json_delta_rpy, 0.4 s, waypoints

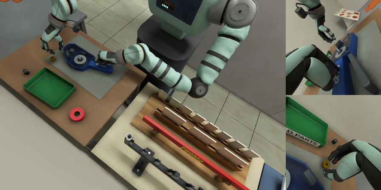R 507 -326 921, 1 1 -100, 94 -35 0, 22, tips 13 24 104, 20 57 105, 5 58 105. L 427 -150 890, 23 -36 -90, -48 76 -43, 0, tips 18 -37 67, 14 -43 105, 5 -37 62. Base. Camera 719 195 1483, -43 -15 -89, -57 81 14

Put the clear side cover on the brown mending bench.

{"right": {"position": {"x": -24.8, "y": 22.6, "z": 0.8}, "rotation": {"roll": -0.2, "pitch": 0.5, "yaw": -11.0}, "grip": 0.15, "thumb": {"thumb_x": -0.4, "thumb_y": 3.3, "thumb_z": -0.9}, "index": {"index_x": -0.2, "index_y": -2.5, "index_z": -1.1}, "middle": {"middle_x": 0.2, "middle_y": -2.7, "middle_z": -0.6}}, "left": {"position": {"x": 1.2, "y": -0.5, "z": -10.8}, "rotation": {"roll": 0.8, "pitch": 0.4, "yaw": 0.1}, "thumb": {"thumb_x": 0.4, "thumb_y": -0.2, "thumb_z": 0.7}, "index": {"index_x": 0.9, "index_y": 3.3, "index_z": -1.8}, "middle": {"middle_x": -0.2, "middle_y": 0.5, "middle_z": 0.6}}, "base": {"forward": 0.0, "left": 0.1, "turn_left": 0.0}}
